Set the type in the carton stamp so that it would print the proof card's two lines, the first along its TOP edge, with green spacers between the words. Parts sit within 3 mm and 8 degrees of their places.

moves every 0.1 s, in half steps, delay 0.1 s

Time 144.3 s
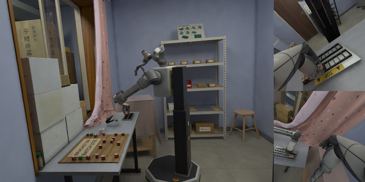C509 R508536787500600500409500542104t509490633i525612635m507613635r489613631e585503842 L461646758501600498400502509009t516467634i517434635m507451567r489453560e456585682

Lt500495499i501505499
Lt500501500i500499500
hold
Li500499500
Lt500500499i500499500
Lt500502500i500497500
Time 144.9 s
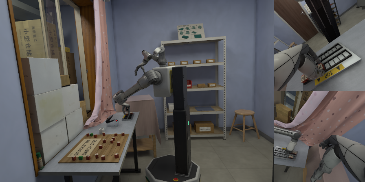C509 R509536787500600500409500542104t509490633i525612635m507613635r489613631e585503842 L461646758501600498400501509012t515469634i517432635m507451567r489453560e456585682

Lt500504500i500496500
Li500497500
Lt500502500m500501504r500502503
Li499499500m500501506r501503507
L500490498m500500506r501503507
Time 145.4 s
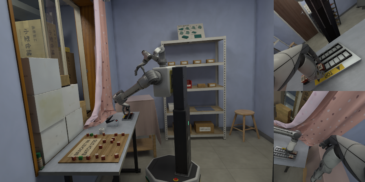C509 R509536787500600500409500542104t509490633i525612635m507613635r489613631e585503842 L461646758501600498400501509017t515473634i517428635m507452570r489455562e456586682

L500480498m500500504r500501506e488478502
L499466494r500500504e477466497
L496454488500498500500m500500502r500500503e476468487
L489442469500492500500m500500502
L478434447500486500500m499500502
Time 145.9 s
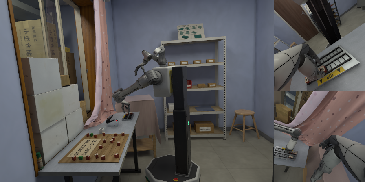C509 R509536787500600500409500542104t509490633i525612635m507613635r489613631e585503842 L460638756501600498400501508017t515473634i516427636m507452575r489457571e452580680

L466432418500482500500m499500502
L456432395500476498500m500500502
L448438378500472498500m500500502
L445446371500470498500m500500502
L444462369500468498500m500500502e491476360
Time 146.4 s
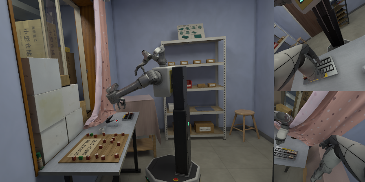C509 R508536787500600500409500542104t509490633i525612635m507613635r489613631e585503842 L449621731500600499401500487017t515473634i516427636m507453578r489457571e443576652

L444476369500468498500m500500502e504474362
L444490369498468500500
L444500369498468500500
L444508369500470498500
L445514371500470500500
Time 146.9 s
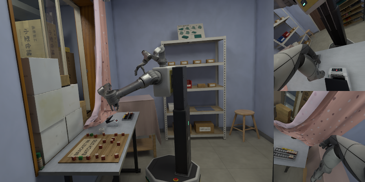C509 R508536787500600500409500542104t509490633i525612635m507613635r489613631e585503842 L434617696501600500409501458017t515473634i516427636m507453580r489457571e445570614

L445524371498470500500
L445530373498470500500e545490419
L447534372500470500500e544494431
L447538372500470502500e542492439
L445542373498470502500e537490450
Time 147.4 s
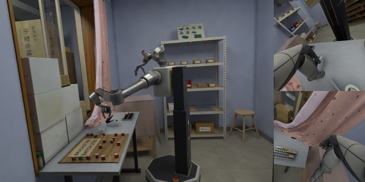C509 R508536787500600500409500542104t509490633i525612635m507613635r489613631e585503842 L419624661501600501425502434017t515473634i516427636m507453580r489457571e458566589

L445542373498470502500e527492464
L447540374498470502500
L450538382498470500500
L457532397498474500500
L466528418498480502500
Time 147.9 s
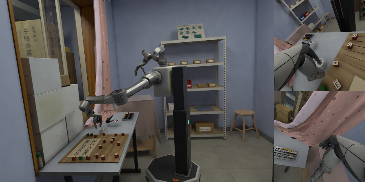C509 R508536786500600500409500542104t509490633i525612635m507613635r489613631e585503842 L405636627501600501447501416017t515473634i516427636m507453580r489457571e466564578

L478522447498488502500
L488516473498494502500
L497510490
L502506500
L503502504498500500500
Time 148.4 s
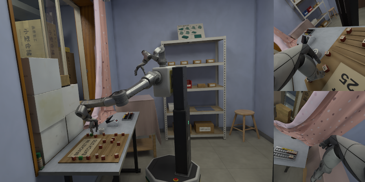C509 R508536787500600500409500542104t509490633i525612635m507613635r489613631e585503842 L400641616500600501454501411017t515473634i516427636m507453580r489457571e466566579

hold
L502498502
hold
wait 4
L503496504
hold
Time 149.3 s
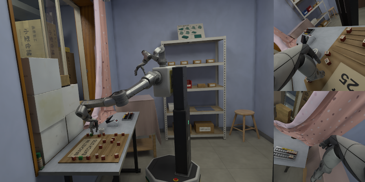C509 R508536787500600500409500542104t509490633i525612635m507613635r489613631e585503842 L401641617500600500454500411017t515473634i516427636m507453580r489457571e466567579

hold
hold
L510498502i500501500
L521500503t500494499i501507499m500500499
L531500506500502500500t500499500i500501500m499500500
L537500505500504500500t500497499i500504499m499500500
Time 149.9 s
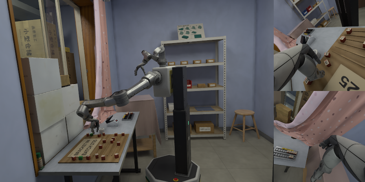C509 R508536787500600500409500542104t509490633i525612635m507613635r489613631e585503842 L403642617500600500454500411013t515470634i517430635m507453580r489457571e468566578

L533502503500504502500t500501500i500497500m500500501e512492484
L525504504e510494488
L514510502502502500500t500501501e502504500
L506514501
L502518502i499500500
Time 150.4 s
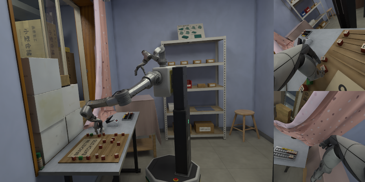C509 R508536787500600500409500542104t509490633i525612635m507613635r489613631e585503842 L409644618500600500451500413014t515471634i517428635m507453581r489457571e472565574

L502518500
L502514500
L502508500
hold
hold
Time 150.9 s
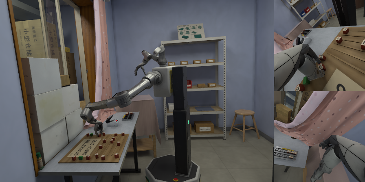C509 R508536786500600500409500542104t509490633i525612635m507613635r489613631e585503842 L409648618500600501451501413014t515471634i516428635m507453581r489457571e471568575

L502498502
hold
Lt500498500i500501500
Lt501495500i500504500
hold
Lt501495500i500504500
Lt500497499
